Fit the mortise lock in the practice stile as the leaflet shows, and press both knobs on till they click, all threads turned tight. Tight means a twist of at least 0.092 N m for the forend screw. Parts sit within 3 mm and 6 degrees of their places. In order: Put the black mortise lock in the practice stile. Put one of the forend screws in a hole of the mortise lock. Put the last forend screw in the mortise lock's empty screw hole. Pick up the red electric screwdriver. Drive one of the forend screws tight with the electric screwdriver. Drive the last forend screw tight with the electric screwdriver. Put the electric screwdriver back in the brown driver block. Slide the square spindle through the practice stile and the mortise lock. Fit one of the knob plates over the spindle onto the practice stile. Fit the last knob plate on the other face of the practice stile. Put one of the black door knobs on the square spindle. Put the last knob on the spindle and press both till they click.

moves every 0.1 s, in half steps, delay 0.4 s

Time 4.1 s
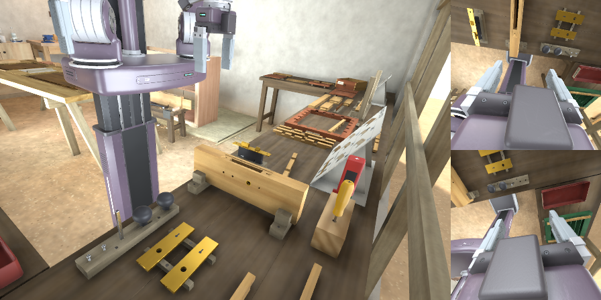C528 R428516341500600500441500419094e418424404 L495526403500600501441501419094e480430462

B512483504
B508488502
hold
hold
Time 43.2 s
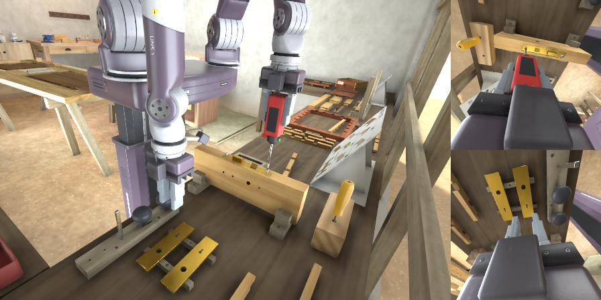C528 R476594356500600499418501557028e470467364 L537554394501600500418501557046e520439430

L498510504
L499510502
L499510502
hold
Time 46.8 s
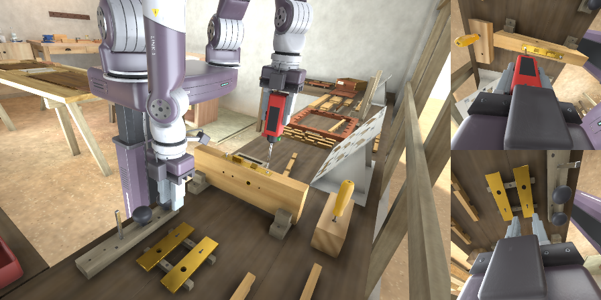C528 R476594356500600499418500557028e470467364 L536552394500600500415500553046e520438431

L419486560499504502500
L426502556499504502500e466490539
L435516549501504503500
L450522536
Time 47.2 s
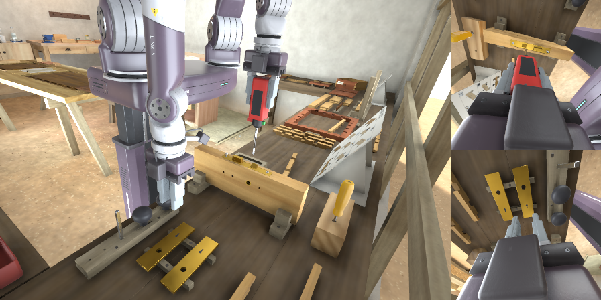C528 R476594356500600499418500557028e470467364 L524545403500600499416500555046e512432440

L468520522502502501500
L486514511
L496504505
hold
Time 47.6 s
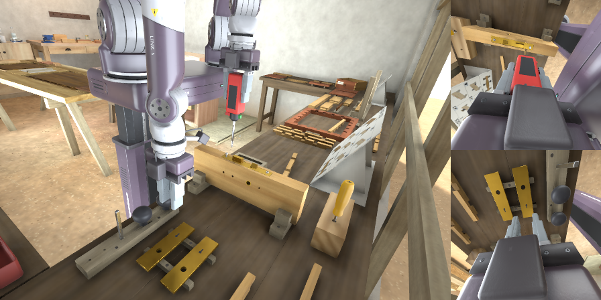C528 R476594356500600499418500557028e470467364 L510546413500600499418500557046e505429448

hold
hold
L501504503
L504512502
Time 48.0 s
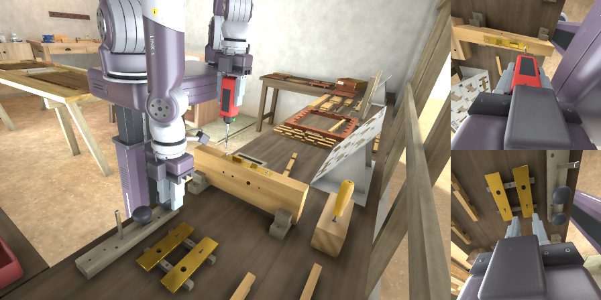C528 R476594356500600499418500557028e470467364 L507549415499600500418500557046e504429447

L504514500
L502512501
L502508501
L499506502e502506496
Le500504500
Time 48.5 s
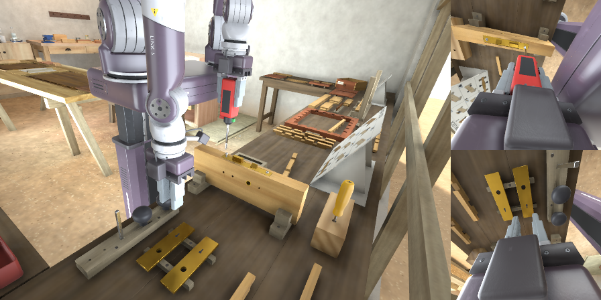C528 R476594356500600499418501557028e470467364 L507550415499600500418500557046e504430445

L498500504
hold
hold
L499500502
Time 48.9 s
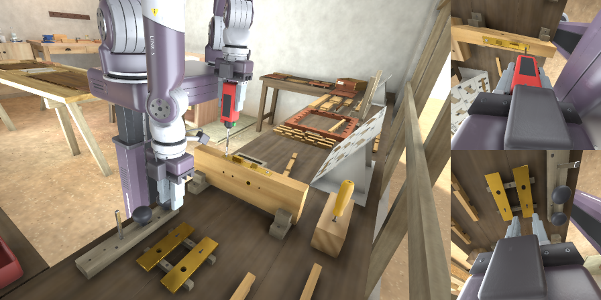C528 R476594356500600499418501557028e470467364 L508553415500600500418500557046e504431443

L499504502
L499508502
hold
hold
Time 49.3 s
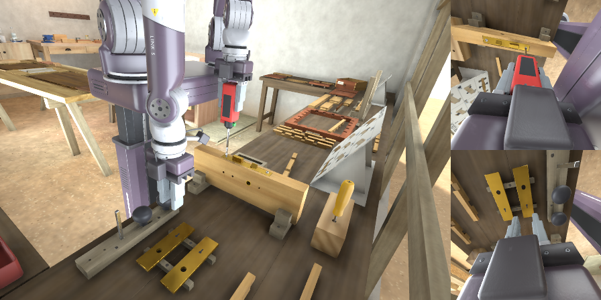C528 R476594356500600499418501557028e470467364 L508553415500600500418500557046e504431443

L498510504
hold
hold
hold
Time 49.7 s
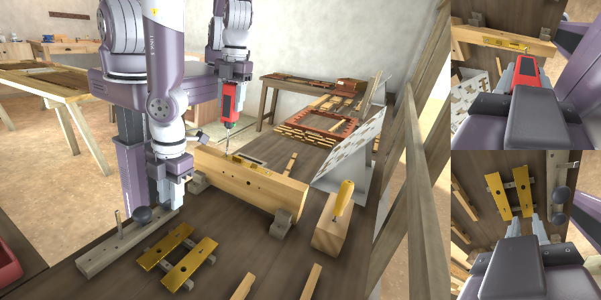C528 R476594356500600499418501557028e470467364 L508553415500600500418500557046e504432442

L499508502
L499508502
L498508504
L498508504
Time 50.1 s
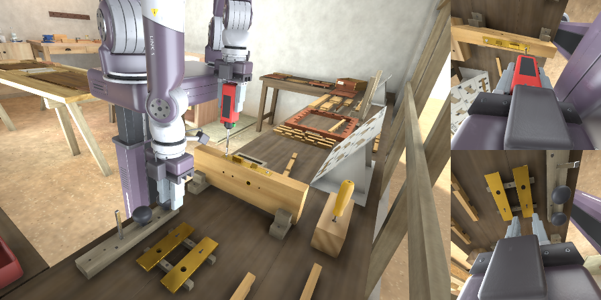C528 R476594356500600499418501557028e470467364 L508553415500600500418500557046e504432442

L498508504
hold
L500508504
L500510504
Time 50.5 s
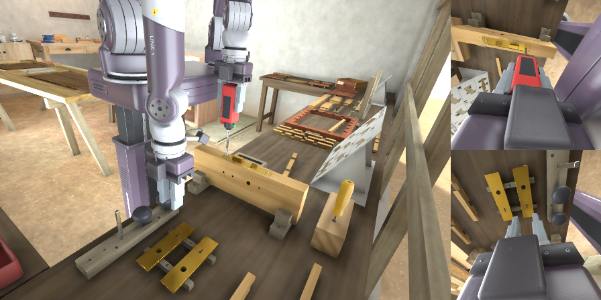C528 R476594356500600499418501557028e470467364 L508554415500600500418500557046e504432442

hold
hold
hold
L498508504
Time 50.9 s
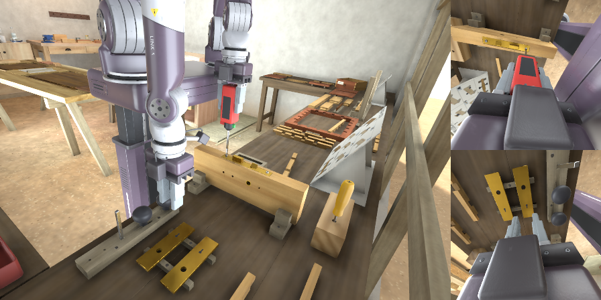C528 R476594356500600499418501557028e470467364 L508554415500600499418500557046e504432441

L498508504
L498510504
hold
hold
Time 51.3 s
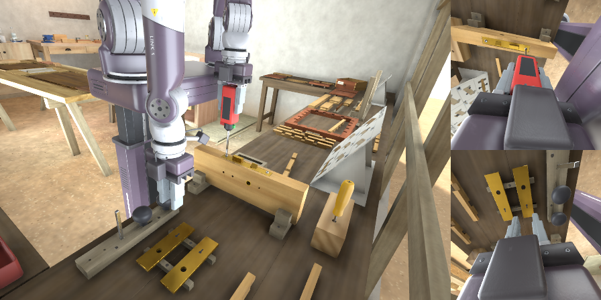C528 R476594356500600499418501557028e470467364 L508555415500600499418500557046e505432441

hold
L500508504
L500508504
L498508504
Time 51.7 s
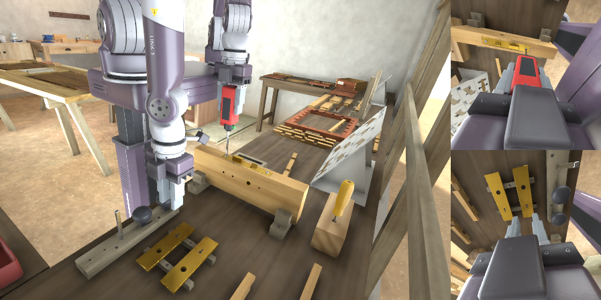C528 R476594356500600499418501557028e470467364 L508555415500600499418500557046e505433440

L498508504
L499508502
hold
L498510504
